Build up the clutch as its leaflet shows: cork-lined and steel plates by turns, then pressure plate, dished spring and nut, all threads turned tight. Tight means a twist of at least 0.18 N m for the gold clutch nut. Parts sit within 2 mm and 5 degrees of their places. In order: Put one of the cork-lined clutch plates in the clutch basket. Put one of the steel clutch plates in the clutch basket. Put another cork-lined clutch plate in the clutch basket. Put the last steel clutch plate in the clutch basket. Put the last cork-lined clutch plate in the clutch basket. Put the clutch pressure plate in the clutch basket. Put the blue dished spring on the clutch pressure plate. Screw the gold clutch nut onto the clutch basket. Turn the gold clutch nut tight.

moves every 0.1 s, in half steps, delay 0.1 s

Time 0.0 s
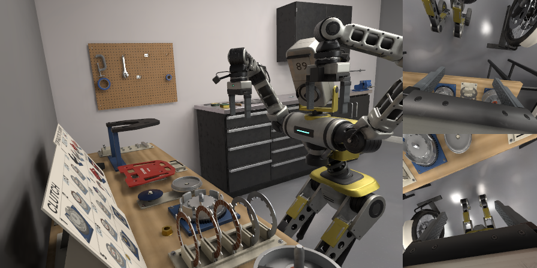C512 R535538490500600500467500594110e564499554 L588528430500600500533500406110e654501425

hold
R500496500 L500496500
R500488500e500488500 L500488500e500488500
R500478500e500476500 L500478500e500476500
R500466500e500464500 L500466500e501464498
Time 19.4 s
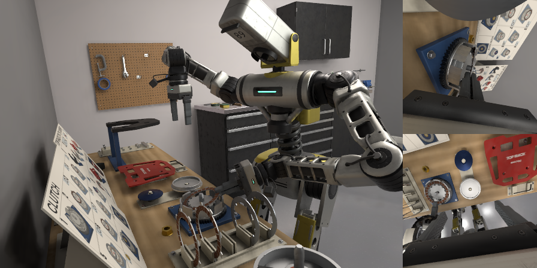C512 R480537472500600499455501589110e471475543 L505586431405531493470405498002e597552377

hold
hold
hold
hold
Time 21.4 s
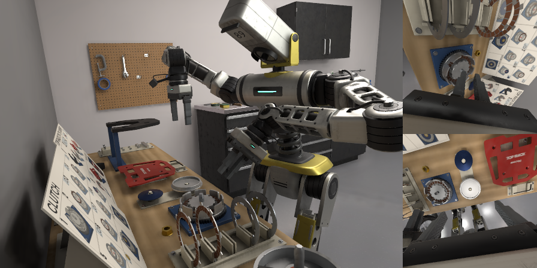C512 R480537472500600499455500589110e471475543 L511569422432572488430431480018e590528369

L547474463511490465500
L545480464509490464500
L540488464509490464500e518462496
L535496462509490464500
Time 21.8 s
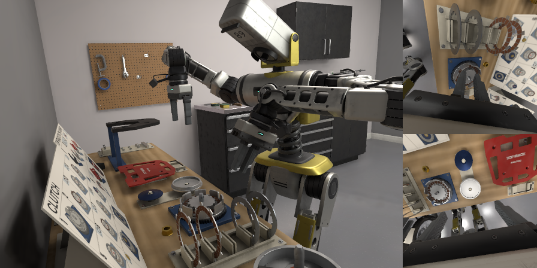C512 R480537472500600499455501589110e471475543 L522563413456589491416456469018e596518366

L530502457509490464500
L527504455509490464500
L527504455509490464500
L524506461509492469500
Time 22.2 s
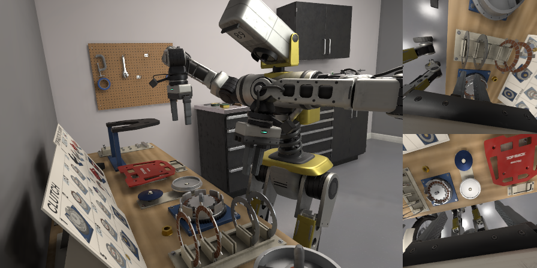C512 R480537472500600499455501589110e471476543 L528563404482598495410481460018e598514366

L521510468507492472500
L514520476505494480500
L508532488503498490500
L504542496
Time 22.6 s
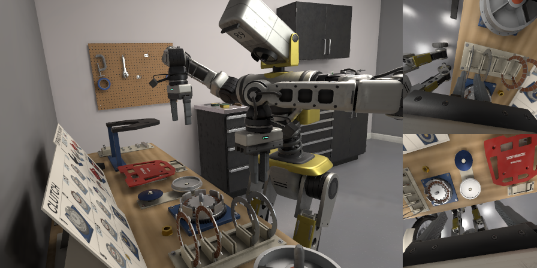C512 R480537472500600499455501589110e471476543 L532566398499600500411499455018e598514366

L501542498498500499500
L500536500
L498524499
L500514500
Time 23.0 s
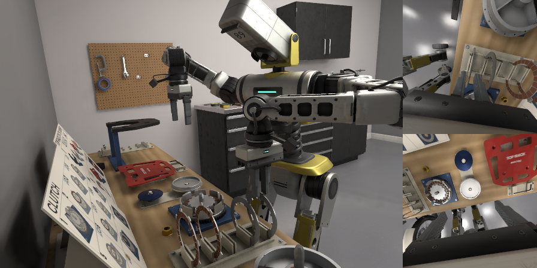C512 R480537472500600499455501589110e471476543 L533574397500600500410500455018e598518366

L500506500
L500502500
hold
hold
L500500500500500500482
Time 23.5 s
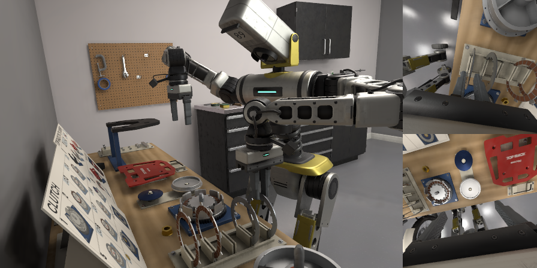C512 R480537472500600499455501589110e471476543 L533575397500600500410500455018e598519366

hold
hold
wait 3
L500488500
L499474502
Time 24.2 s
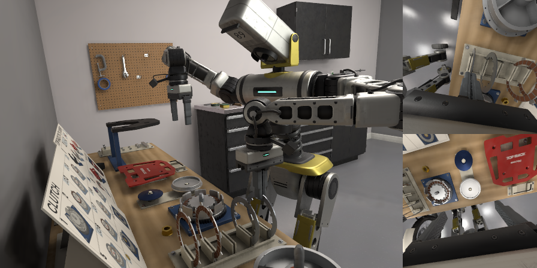C512 R480537472500600499455501589110e471476543 L533575397500600500410500455001e598519366

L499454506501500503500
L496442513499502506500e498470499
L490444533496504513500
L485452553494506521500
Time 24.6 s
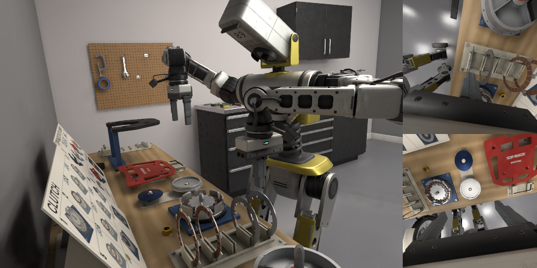C512 R480537472500600499455501589110e471475543 L532568398499600500410499456000e598515366

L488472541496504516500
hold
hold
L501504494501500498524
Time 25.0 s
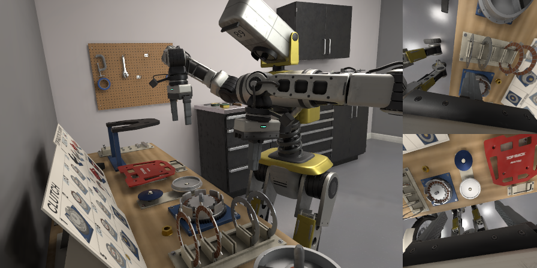C512 R480537472500600499455501589110e471475543 L530560406487599496410487458000e596512366

L504506487501498494500
L508512475504496488500
L509518469504496487500
L509522469504496487500
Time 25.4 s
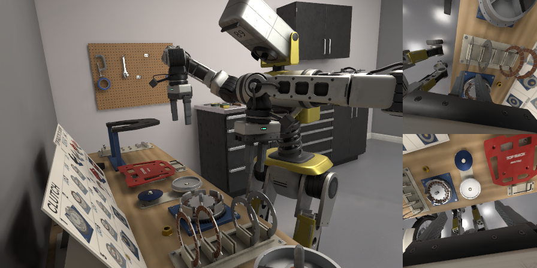C512 R480537472500600499455501589110e471475543 L531561403492600498410492457024e596512366

L508526475504498488500
L505532485501498494500
L504536493
L501538498
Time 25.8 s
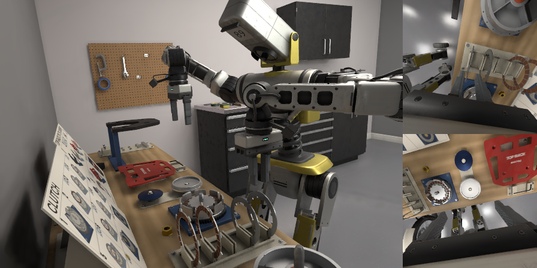C512 R480537472500600499455501589110e471475543 L532567398500600500411500455024e597515366

L500534500
L500526500
L500518500
L500510500
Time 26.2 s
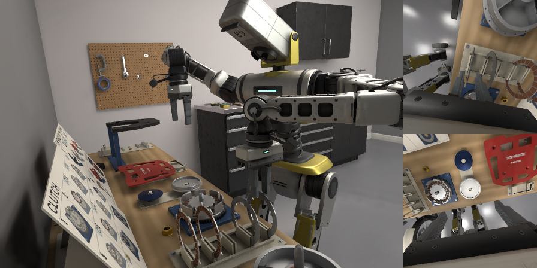C512 R480537472500600499455501589110e471475543 L533574398500600500411500455024e598518366

hold
hold
L500500500501500498476
hold
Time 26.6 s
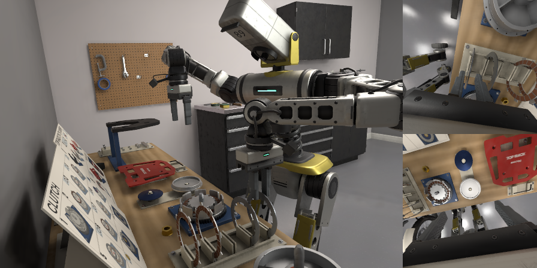C512 R480537472500600499455501589110e471475543 L533576398500600500411500455024e598519366

hold
hold
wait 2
L500488500
L499474502
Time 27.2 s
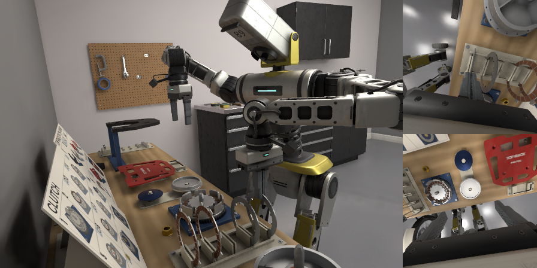C512 R480537472500600499455501589110e471475543 L533576398500600500411500455001e598519366

L497454505499500502500
L496442513497502505500
L490442533496504513500e494472499
L483448556495506524500e485472504
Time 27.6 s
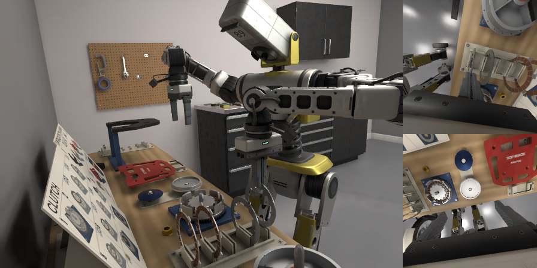C512 R480537472500600499455500589110e471475543 L532567399499600499411498455001e597515366

L477454573492508530500
L476460580492510534500
L471468575491510536500
L467480562491510536500
